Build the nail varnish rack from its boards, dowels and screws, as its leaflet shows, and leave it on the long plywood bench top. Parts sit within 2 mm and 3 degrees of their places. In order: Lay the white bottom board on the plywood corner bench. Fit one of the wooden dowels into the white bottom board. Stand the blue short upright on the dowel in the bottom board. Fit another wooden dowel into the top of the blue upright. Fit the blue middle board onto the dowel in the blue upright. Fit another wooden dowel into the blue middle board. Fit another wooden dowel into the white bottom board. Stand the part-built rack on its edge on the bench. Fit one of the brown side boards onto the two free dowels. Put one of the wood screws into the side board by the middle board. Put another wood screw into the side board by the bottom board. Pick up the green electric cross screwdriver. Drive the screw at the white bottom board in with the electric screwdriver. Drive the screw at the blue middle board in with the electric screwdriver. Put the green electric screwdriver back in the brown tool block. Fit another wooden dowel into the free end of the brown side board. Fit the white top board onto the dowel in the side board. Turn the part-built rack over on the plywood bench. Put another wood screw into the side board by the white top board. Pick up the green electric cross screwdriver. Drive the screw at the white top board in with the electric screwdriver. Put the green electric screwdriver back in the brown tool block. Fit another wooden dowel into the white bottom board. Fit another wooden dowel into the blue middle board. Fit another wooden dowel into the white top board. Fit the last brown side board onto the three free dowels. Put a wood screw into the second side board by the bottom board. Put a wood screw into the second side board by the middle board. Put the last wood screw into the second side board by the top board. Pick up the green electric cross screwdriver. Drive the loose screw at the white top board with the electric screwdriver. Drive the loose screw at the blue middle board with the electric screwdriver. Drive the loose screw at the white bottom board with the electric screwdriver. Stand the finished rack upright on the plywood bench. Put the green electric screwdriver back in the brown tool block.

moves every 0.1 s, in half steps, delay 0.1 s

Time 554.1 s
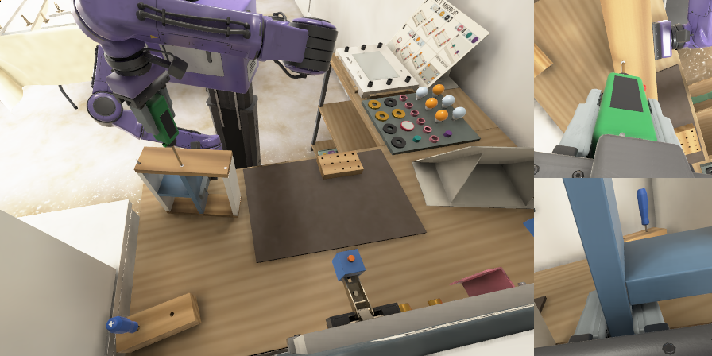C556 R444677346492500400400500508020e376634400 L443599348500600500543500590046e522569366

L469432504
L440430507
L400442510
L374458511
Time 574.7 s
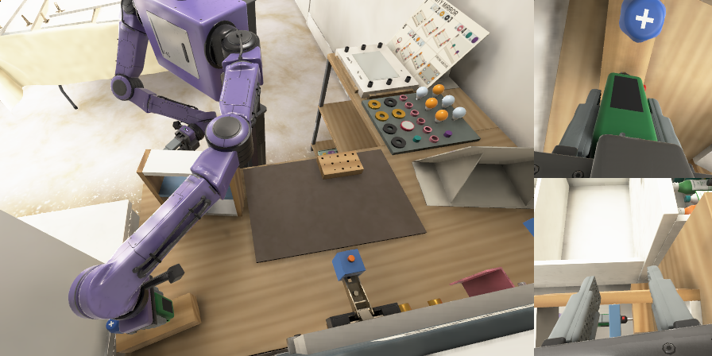C556 R412674382443504418489599512050e366655456 L438663265500600499466501594046e481603337

hold
hold
hold
hold
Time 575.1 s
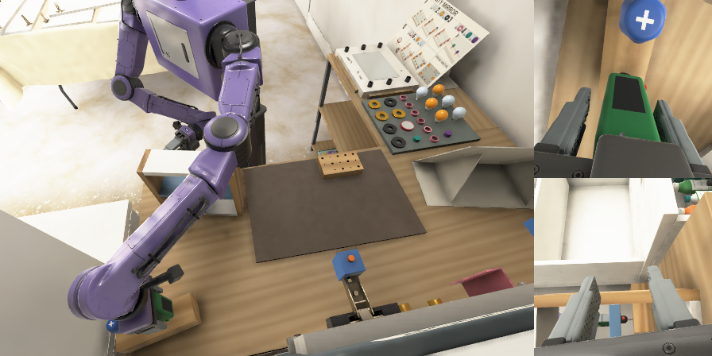C556 R412674382443504418489599512050e366655456 L438663265501600500466500594066e480603337

hold
L500486500
L499466502
L500438500
L502412501
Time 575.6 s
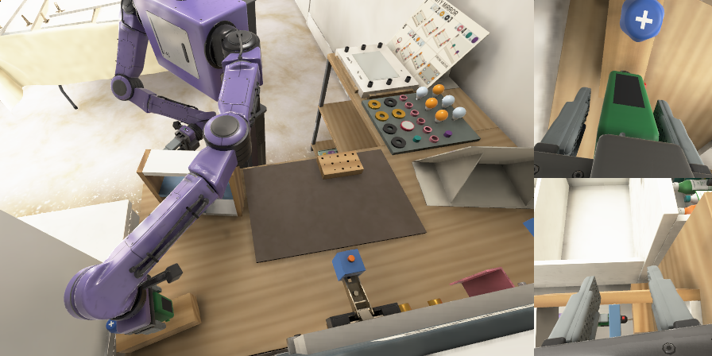C556 R412674382443504418489599512050e366655456 L438660265501600500466500594066e481602337

L502406501
L499416502
L499442502
L499468502
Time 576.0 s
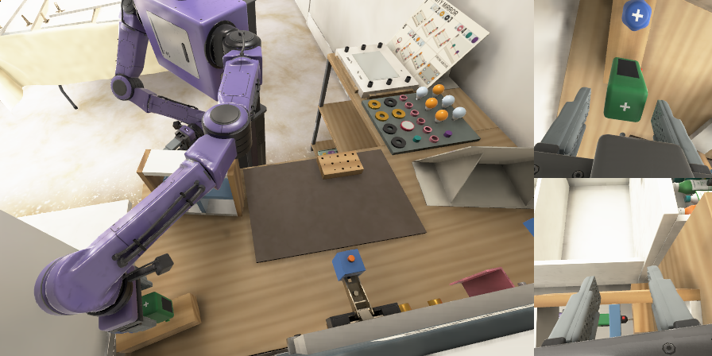C556 R412674382443504418489599512050e366655456 L438646265501600500466501594066e481595337

hold
hold
hold
R497494518 L508480516
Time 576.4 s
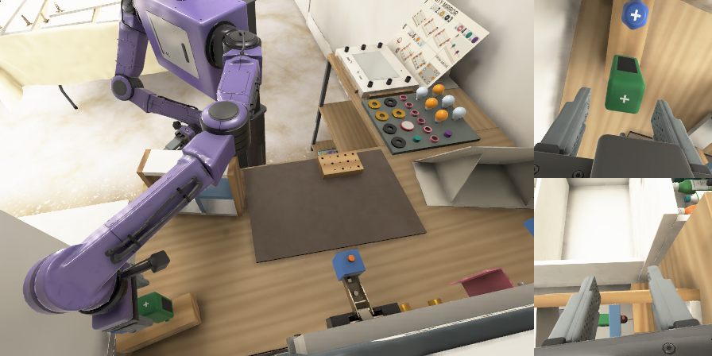C556 R412674382443504418489599512050e366655456 L438643265501600500467500594066e481593337

R494488535 L515458534
R490480557 L521444546
R490476570 L521444548
R490478567 L514460535
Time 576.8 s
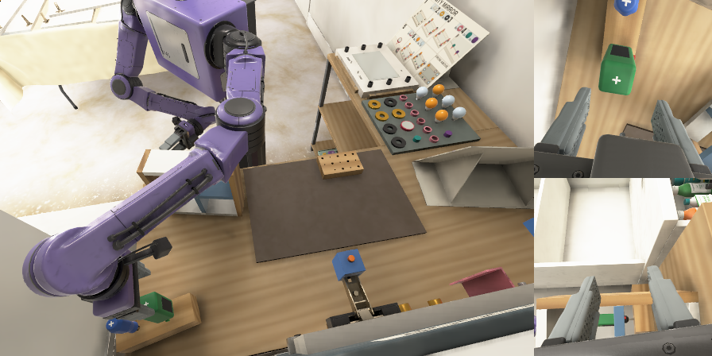C556 R411672388443504418489599512050e364656459 L440637270501600500466501594066e488591337

R489482554 L506480519502500501500
R492488531
R495494514
L501500498
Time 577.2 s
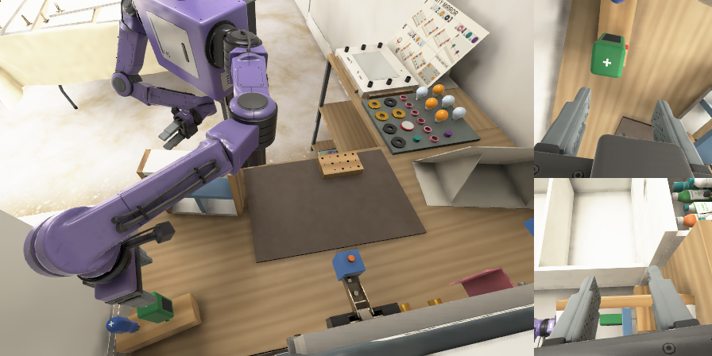C556 R409669396443504418489599512050e361658467 L441633274501600500466500594066e494590338

hold
hold
hold
hold
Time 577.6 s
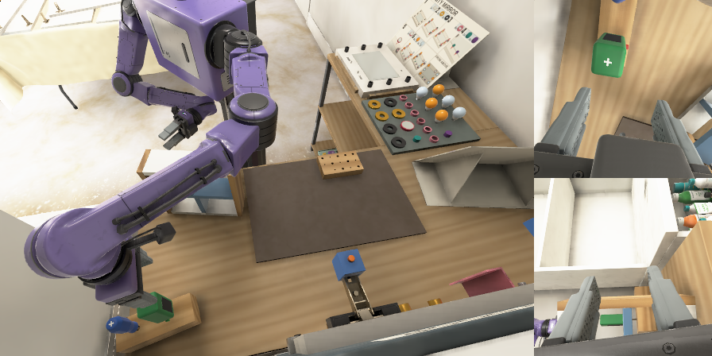C556 R409669397443504418489599512050e361658468 L441633274500600500466500594066e494590338

hold
hold
hold
hold
